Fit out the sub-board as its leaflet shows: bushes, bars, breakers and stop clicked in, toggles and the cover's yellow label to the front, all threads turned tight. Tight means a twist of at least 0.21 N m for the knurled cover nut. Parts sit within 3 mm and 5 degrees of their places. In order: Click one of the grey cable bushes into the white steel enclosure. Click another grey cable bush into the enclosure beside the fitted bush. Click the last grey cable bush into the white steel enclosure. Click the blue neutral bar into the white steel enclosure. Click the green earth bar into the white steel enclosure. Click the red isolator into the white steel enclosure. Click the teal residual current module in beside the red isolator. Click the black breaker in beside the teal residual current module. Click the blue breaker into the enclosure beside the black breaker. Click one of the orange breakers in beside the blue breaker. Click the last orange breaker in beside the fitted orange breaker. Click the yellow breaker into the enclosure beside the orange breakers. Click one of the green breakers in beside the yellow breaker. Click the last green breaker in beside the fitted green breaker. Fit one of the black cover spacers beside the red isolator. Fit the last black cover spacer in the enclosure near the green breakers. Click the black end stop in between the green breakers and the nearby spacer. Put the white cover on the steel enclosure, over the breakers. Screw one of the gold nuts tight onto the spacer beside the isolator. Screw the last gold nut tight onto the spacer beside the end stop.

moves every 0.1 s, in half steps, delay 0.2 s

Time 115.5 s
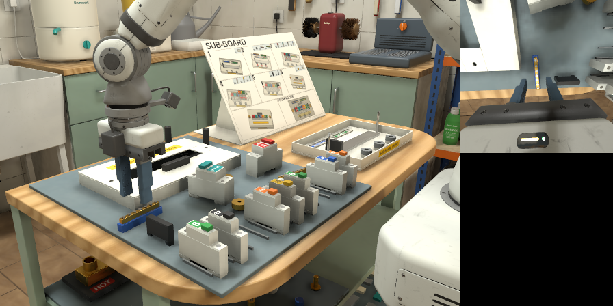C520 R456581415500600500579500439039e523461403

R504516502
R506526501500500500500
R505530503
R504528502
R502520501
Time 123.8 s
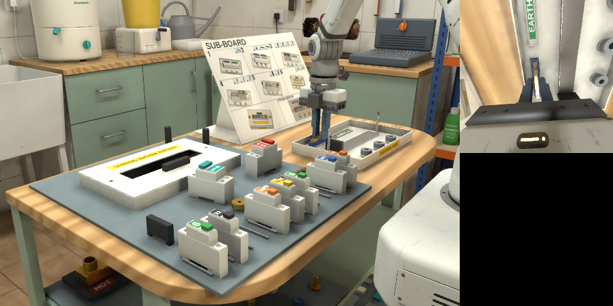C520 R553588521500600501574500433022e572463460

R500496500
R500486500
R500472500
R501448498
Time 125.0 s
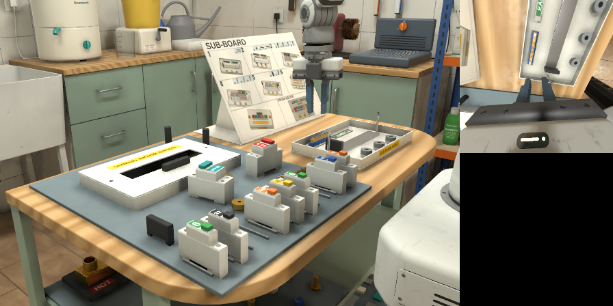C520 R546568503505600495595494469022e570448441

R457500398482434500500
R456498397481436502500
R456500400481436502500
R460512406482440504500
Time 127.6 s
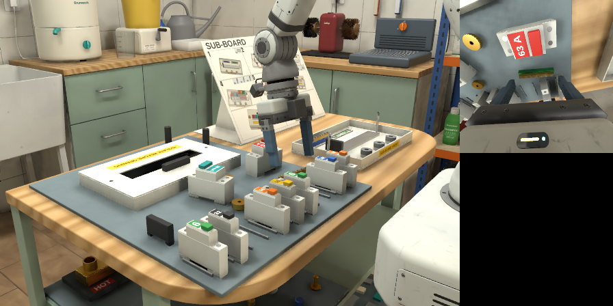C520 R528581459516597480578500562099e555449432

R500504500
R501512498
R501520498
R501522498498502499500
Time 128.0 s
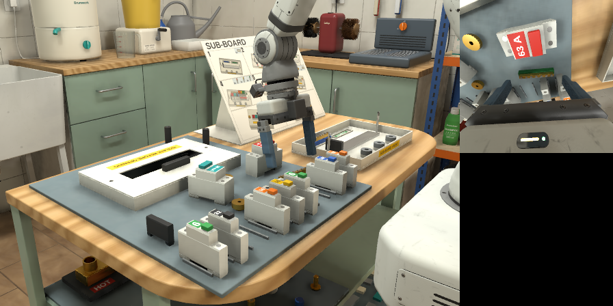C520 R527581459516597480578500562107e554449432

R503522499
R504522497
R502520496
R502518496
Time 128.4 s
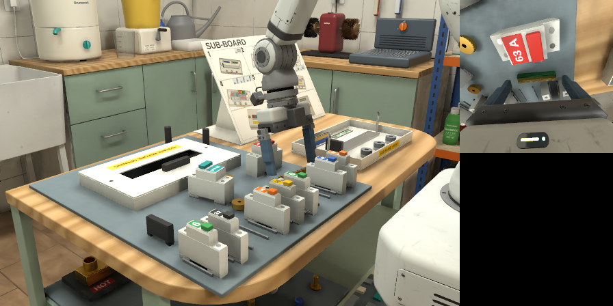C520 R528587459516596479579500561107e552452435

R502518496
R502516496
R501512498
hold
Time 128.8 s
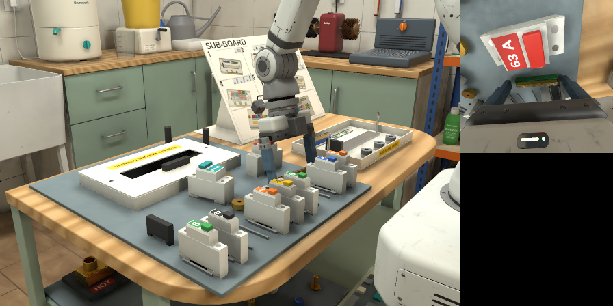C520 R528590458516596479579500561107e550454437

hold
hold
R500498500500500500460
R500500500500500500460
R500500500502500501460
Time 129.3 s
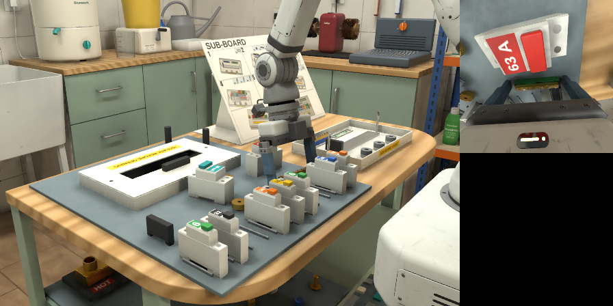C520 R528592458516596479579500561107e550455437

R500500500500500500460
R500498500500500500460
R500500500500500500490
R500496500500500500490
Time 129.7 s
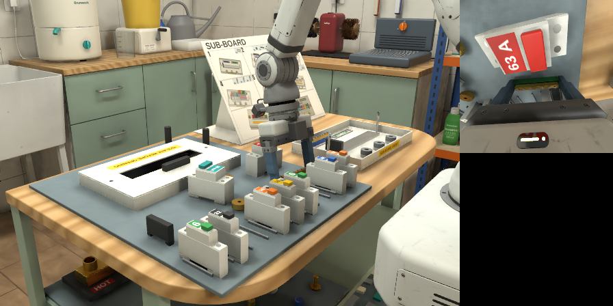C520 R528592458516597479579500561090e550455437

R500488500500500500490
R500478500
R500470500
R500470500
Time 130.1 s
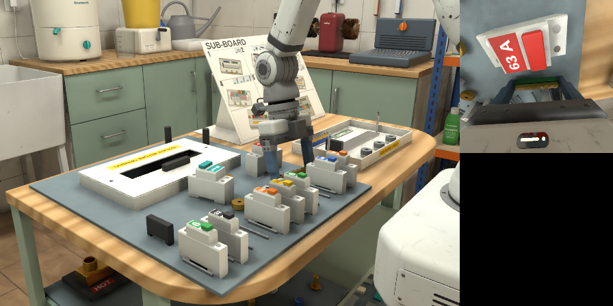C520 R528591458516597479579500561089e550454437

R500476500
R500484500
hold
hold
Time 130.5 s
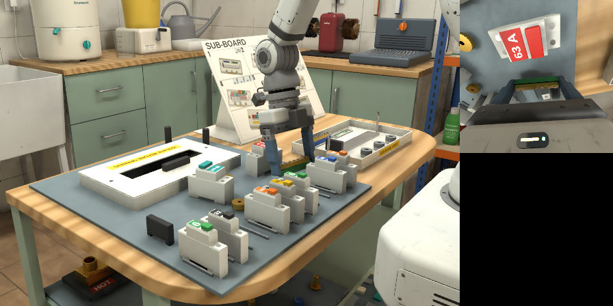C520 R528585458516597479579500561089e553451434

hold
R502486501
R500470500
R496446496
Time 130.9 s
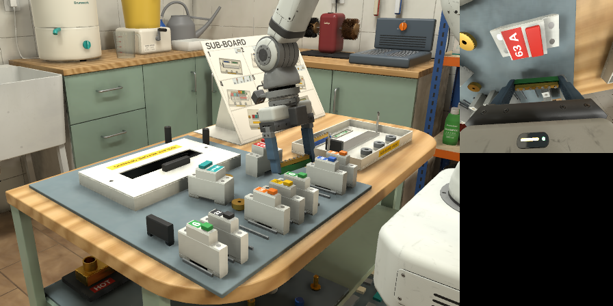C520 R528583458516596479579500561089e554450433

R487428491
R462432478
R437450461500502500500
R415476451
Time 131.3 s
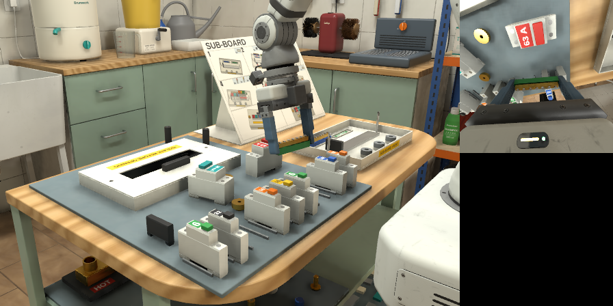C520 R526572457516597480579500561089e558445427

R407492444500502500500
R405500443500504500500
R404500443
R404502443499504502500
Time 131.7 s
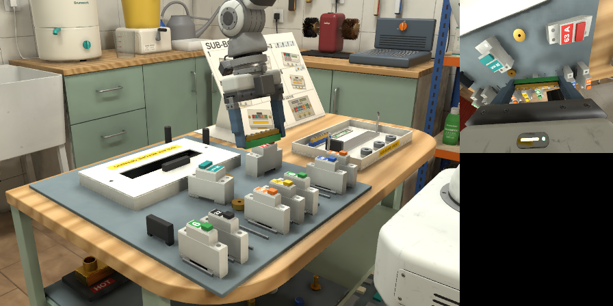C520 R506567444516597480580499560089e551445419

R404502443
R405502443
R405502443499502502500
R409508445499504502500
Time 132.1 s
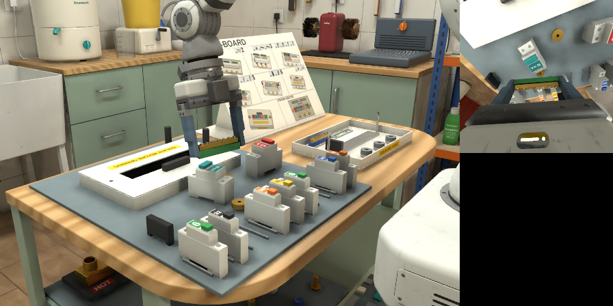C520 R488567433516597479581499558089e542449416

R417518452
R437540464
R462558478500502500500
R483564489
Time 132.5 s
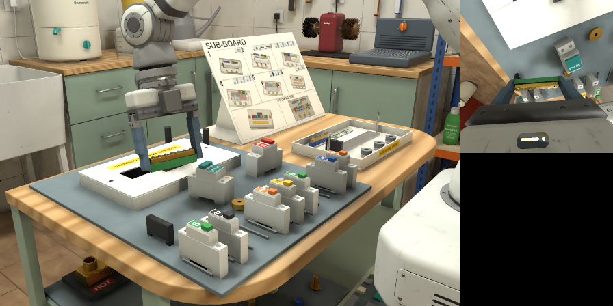C520 R469570422515597479582500557089e531456412

R495562497
R500550500
R502536501
R502518501
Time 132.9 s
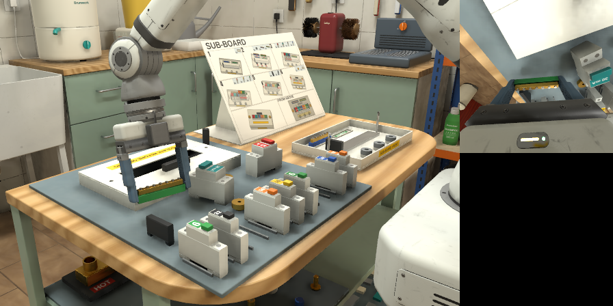C520 R466583420515597479583499556089e523464412

hold
hold
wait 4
R500506500
R500514500
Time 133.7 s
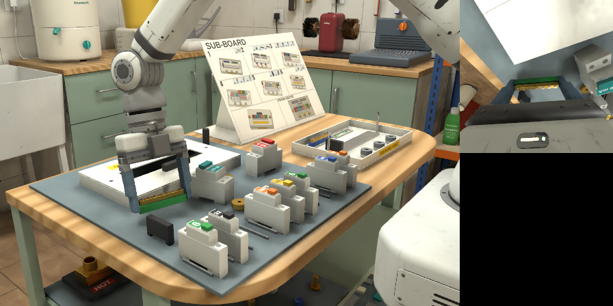C520 R466586420515597479583500556089e521466413

R500518500
R500518500
R501516498
R501514498
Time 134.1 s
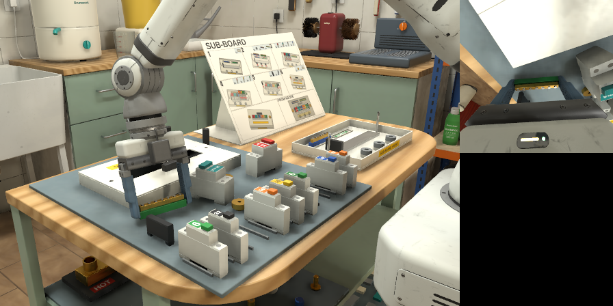C520 R466590420515597479583500556089e519468413

R500508500
hold
hold
R500504500500500500517
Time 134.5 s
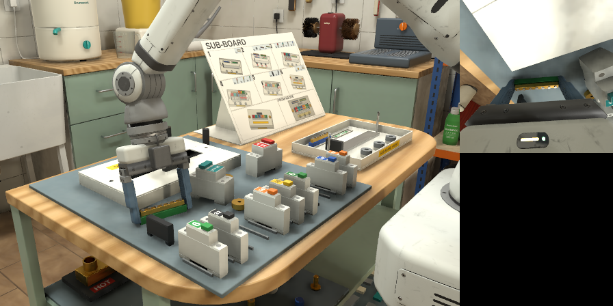C520 R466592420515597478583500556089e518469413

hold
hold
hold
hold
hold
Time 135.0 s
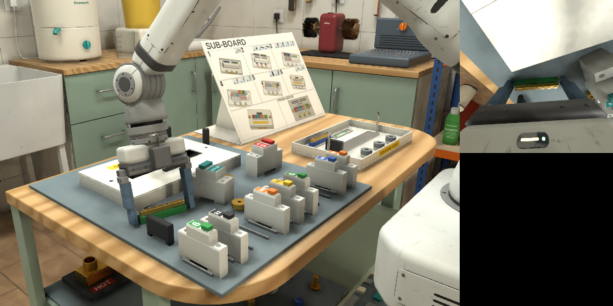C520 R466592420514597478583501556104e518469414

R502496501
R502484501
R500466500
R500448500
R500446500
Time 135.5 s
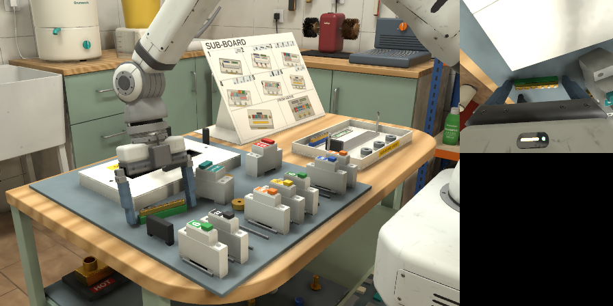C520 R466590420514597478583500556106e520467413

R500458500
R500476500
R500490500
hold
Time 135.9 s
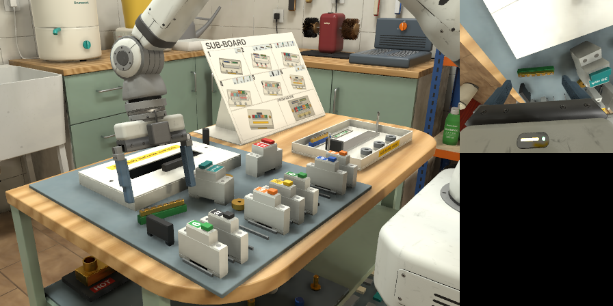C520 R466580420514597478583500556106e524462412

hold
hold
R500488500500500500460
R500474500500500500460
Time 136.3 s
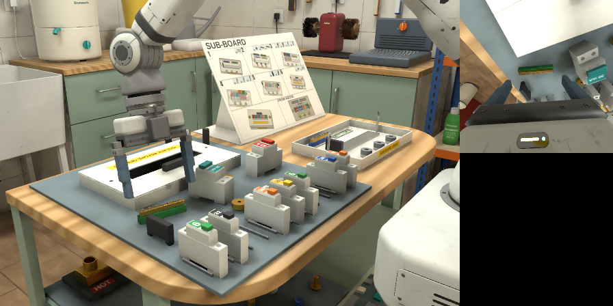C520 R466579420515597478583500556106e524462412

R500452500502502501460
R501440498503508499460
R501454498509534496460
R500482500517560493460
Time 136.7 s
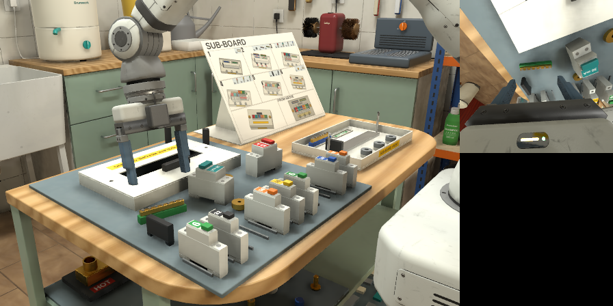C520 R466570420514597479584500554078e528458410

R500498500519572494460
R498500499518574496462
R500498500518576496500
R500500500517576497500
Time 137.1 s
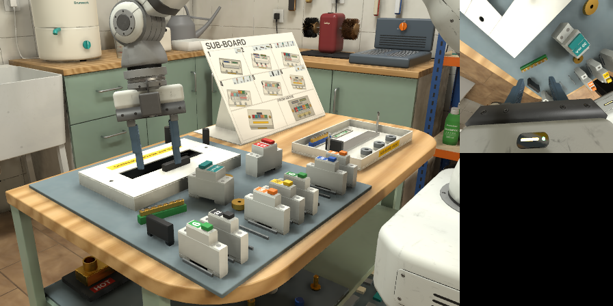C520 R466568420509598485599492507042e531455408

R500502500518576500500
R500502500517576502500
R500500500514576503500
R500504500512574504500
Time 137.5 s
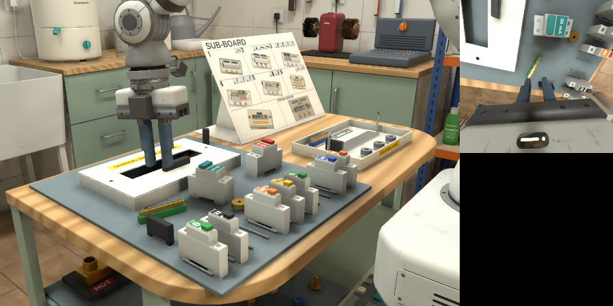C520 R466568420504600494587493452022e533452405

R500514500509558504500
R500526500507540504500
R500542500504520502500
R500552500
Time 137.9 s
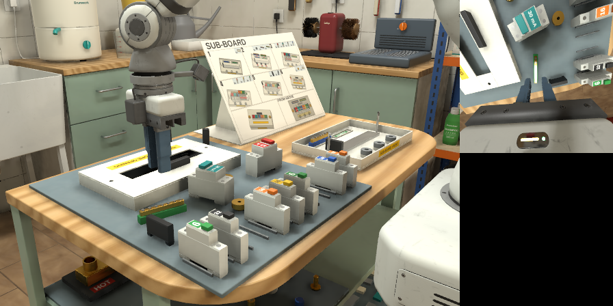C520 R466571420500600500559500419022e533452404

R500548500
R500532500500500500500
R503516499
hold
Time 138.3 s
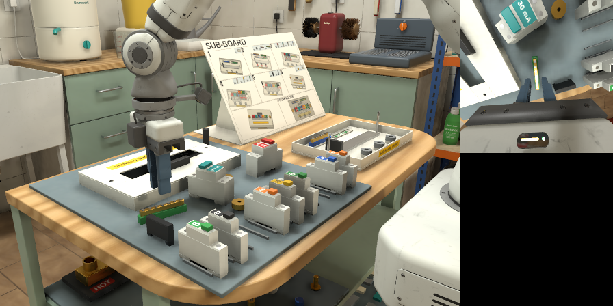C520 R466580420500600500556500417022e529456405

R500500500
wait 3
R500506500
R498516499
R498524499
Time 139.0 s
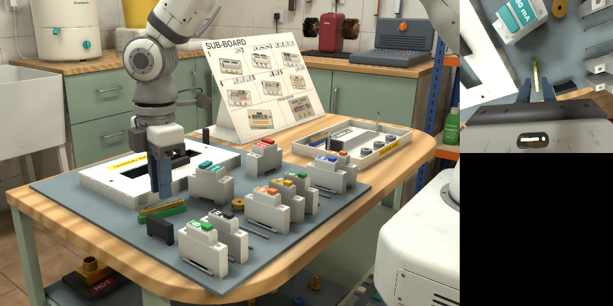C520 R466582420500600500556500417022e528457405

R498528499
R500524500
R500518500
R500510500
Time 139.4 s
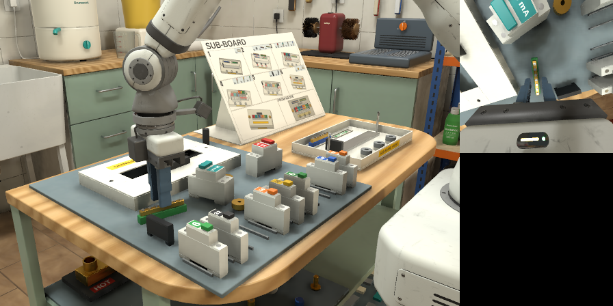C520 R465586420500600500556500417022e526459406

hold
hold
hold
R502498501499500502478
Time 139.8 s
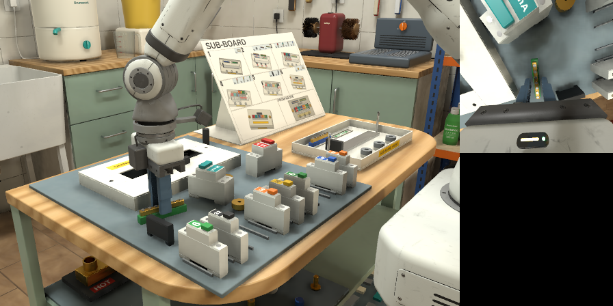C520 R465589420500600500556500417022e524460406

hold
hold
hold
hold
hold
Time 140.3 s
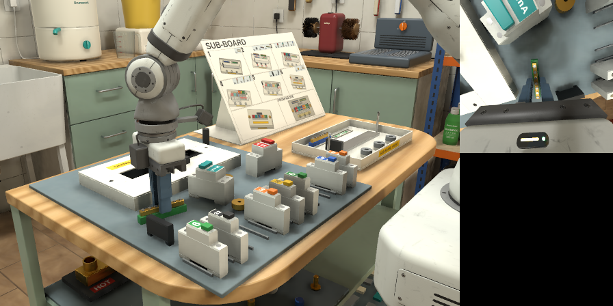C520 R466589420499600500556500417011e524460406

R500494500
R498480499
R500458500
R500436500
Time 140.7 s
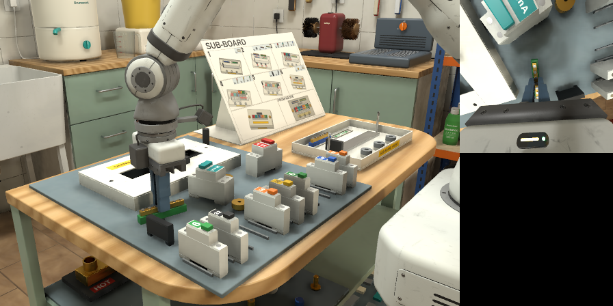C520 R465588420499600500556500417007e525460406

R504420504
R512412513501498498500
R529426532
R550452556500498500500
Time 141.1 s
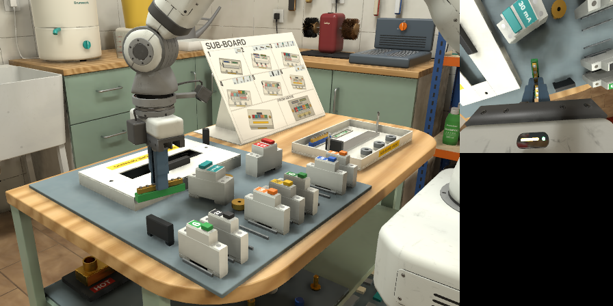C520 R466576420499600500556500417007e531454405

R564476573500496500500
R572490579500496500500
R573498582501496498500
R574500584501496498500
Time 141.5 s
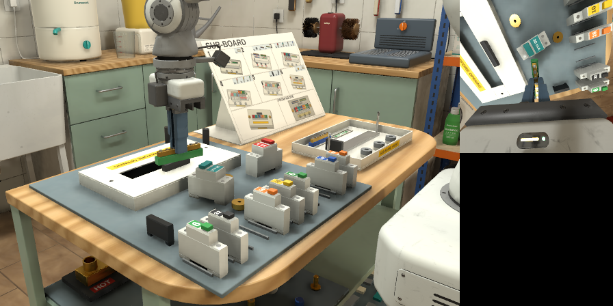C520 R477564433499600500559500419007e545446409

R573500582501494498500
R573500582
R573500582500496500500
R575500582500496500500
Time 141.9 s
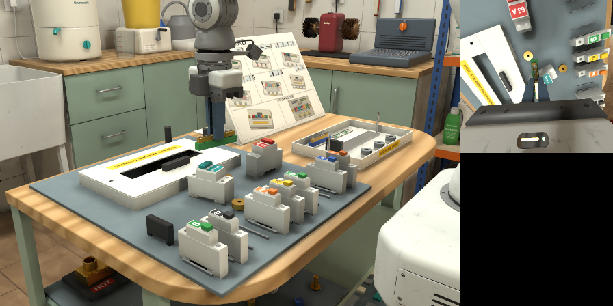C520 R492564451500600500562500421007e552444416

R575498582501496498500
R573498582501494498500
R572500583
R574500584500496500500
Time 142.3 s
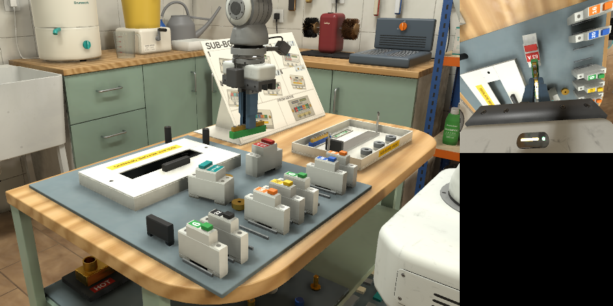C520 R508564469500600500564500423007e559443424

R575500582502496501500
R573500582503496499500
R573500582501496498500
R573500582501494498500
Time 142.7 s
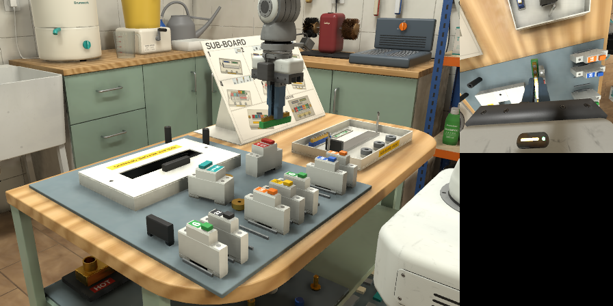C520 R522564485499600500566500425007e564444430

R573500582
R573500582500496500500
R573500582500496500500
R575500582501496498500
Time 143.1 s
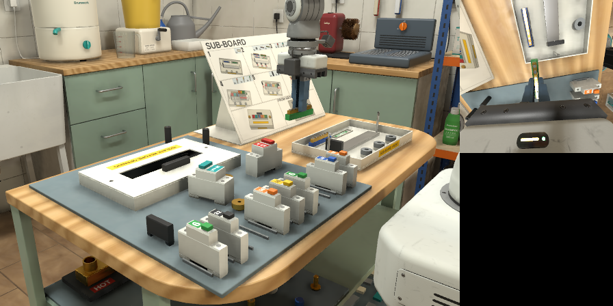C520 R538564502499600500569500427007e570447439

R573500582501496498500
R572500583502496501500
R573500582500496500500
R572502579501496498500
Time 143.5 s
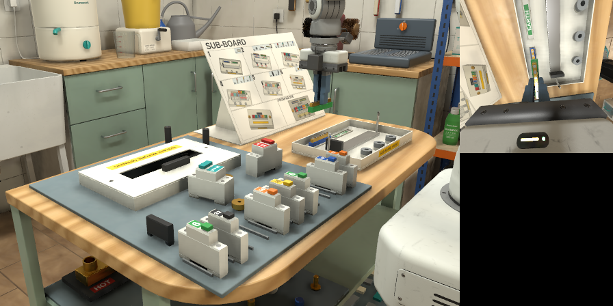C520 R555564522499600500571500430007e577454451

R565516571501496498500
R552536557502496501500
R534552539
R517560520
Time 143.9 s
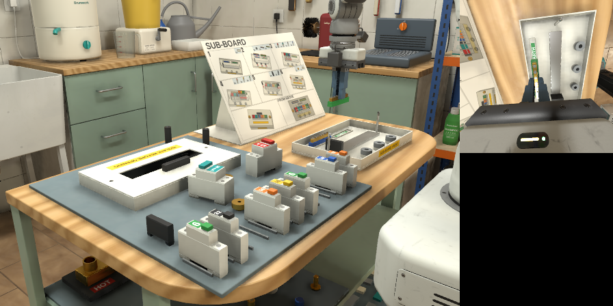C520 R570567539500600500573500432007e583462462

R506554505501500498500
R502542501
R500524500
hold
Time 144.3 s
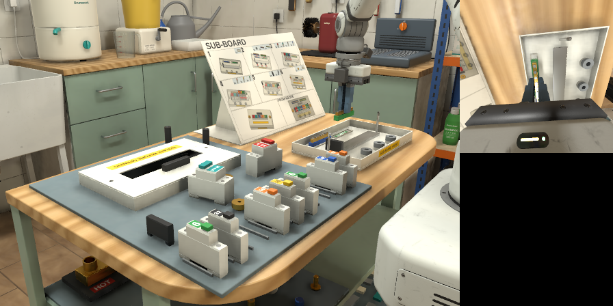C520 R573578543500600500574500432007e584469467

R500500500
hold
R500500500
hold
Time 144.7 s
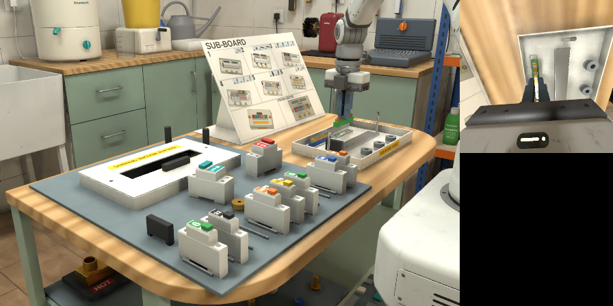C520 R573581543500600500574500432007e584469468

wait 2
R499508502
R497518501500498500500
R497526501
R497528501
R500526500
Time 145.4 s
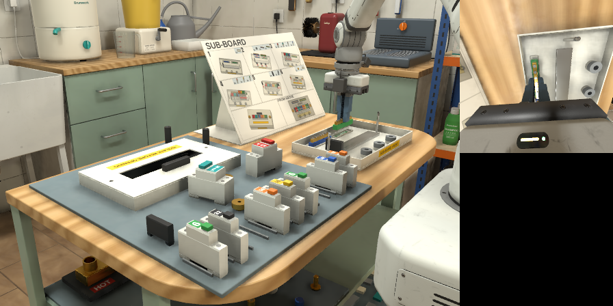C520 R573583543500600500574500433007e583470469

R500520500
R500518500
R500518500
R500524500
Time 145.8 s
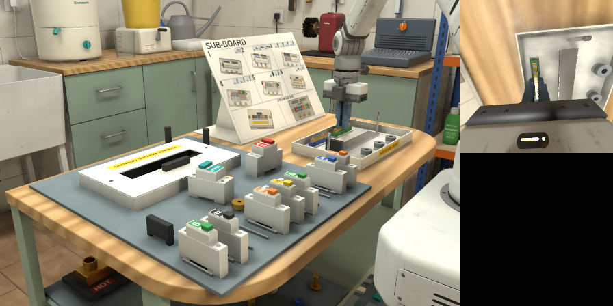C520 R573588543500600500574501433007e583473471

R500530500
R500530500
hold
hold
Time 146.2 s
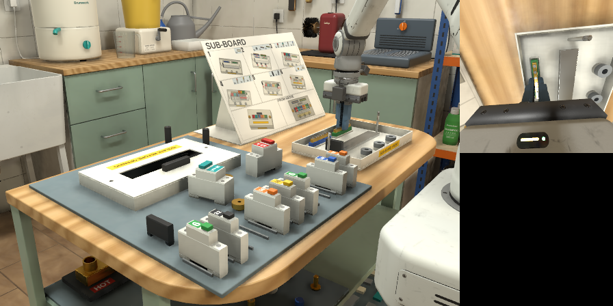C520 R573588543500600501574501433007e583474471

R500522500
R500512500
R500504500
R500496500
R500494500
hold
